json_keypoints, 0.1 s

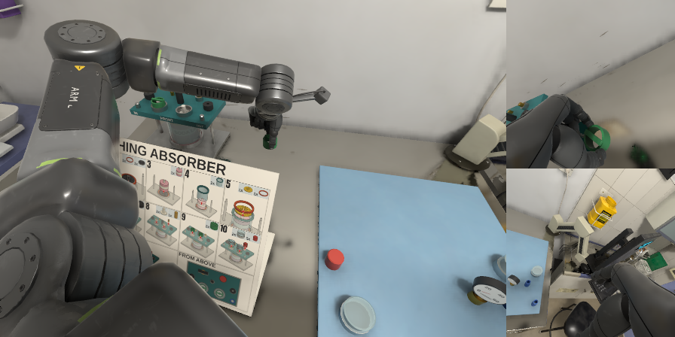R 360 -381 487, 1 0 -100, 100 0 1, 96, tips 15 -12 123, 21 106 124, 4 106 125, -13 107 122, -28 104 102. L 474 365 140, 0 0 -100, -69 -73 0, 22, tips 17 -20 124, 15 -69 126, 7 -44 65, -10 -42 57, -22 -41 53. Base. Head 41 45. Camera 51 55 547, 53 46 -71, 66 -75 0
{"right": {"points": [359.5, -380.2, 606.8, 302.2, -380.8, 486.5, 418.2, -380.5, 487.1], "thumb": [15.0, -12.1, 123.1], "index": [21.1, 105.7, 124.2], "middle": [4.0, 106.3, 125.3], "ring": [-12.5, 106.7, 121.6], "little": [-28.1, 104.4, 102.2]}, "left": {"points": [474.0, 365.0, 259.9, 459.4, 350.0, 139.9, 488.4, 380.6, 140.0], "thumb": [16.7, -19.6, 124.2], "index": [15.4, -69.1, 125.5], "middle": [6.7, -44.4, 64.5], "ring": [-9.6, -41.8, 57.3], "little": [-21.6, -40.7, 52.5]}, "base": [0.0, 0.0, 0.000], "head": [0.720, 0.787]}

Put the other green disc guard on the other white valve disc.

{"right": {"points": [361.0, -381.1, 605.7, 303.2, -381.2, 485.6, 419.2, -381.2, 485.8], "thumb": [14.9, -12.0, 123.1]}, "left": {"points": [474.8, 365.3, 259.7, 465.8, 355.1, 139.7, 484.4, 374.7, 139.7], "thumb": [15.7, -26.6, 123.2], "index": [15.6, -63.2, 124.6], "middle": [6.7, -44.5, 64.5], "ring": [-9.7, -42.0, 56.9], "little": [-21.4, -40.8, 52.6]}, "base": [-22.2, 34.2, -0.001]}
